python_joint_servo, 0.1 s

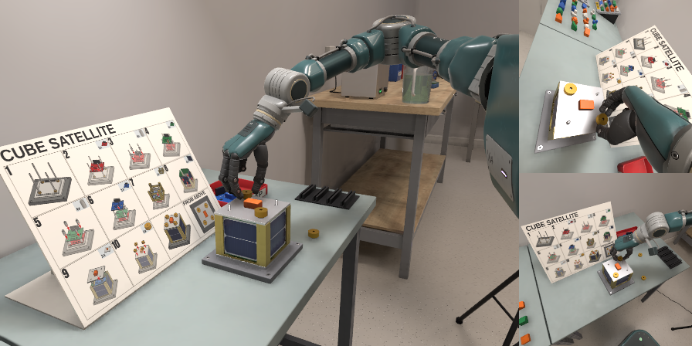R joints 112 59 -121 115 88 -37 10, 511 -134 126, 0 -1 -100, 69 72 0, 24, tips 14 27 124, 24 67 125, 6 66 125, -10 40 63, -21 39 57. Torso joints 630. Base. Camera 269 620 420, 26 -91 -31, -96 -27 -1
arm.servo_j([1.947, 1.023, -2.120, 2.001, 1.537, -0.653, 0.175])
arm.gripper.move(0.024)
arm.move_thumb(0.014, 0.027, 0.124)
arm.move_index(0.024, 0.067, 0.125)
arm.move_middle(0.006, 0.066, 0.125)
arm.move_ring(-0.010, 0.040, 0.063)
arm.move_little(-0.021, 0.039, 0.057)
torso.move(0.630)
base.move(0.000, 0.000, 0.000)

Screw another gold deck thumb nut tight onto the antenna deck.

arm.servo_j([1.795, 1.031, -1.943, 1.879, 1.875, -0.759, -0.429])
arm.move_thumb(0.015, 0.027, 0.124)
arm.move_middle(0.007, 0.066, 0.125)
arm.move_ring(-0.010, 0.040, 0.066)
arm.move_little(-0.021, 0.039, 0.060)
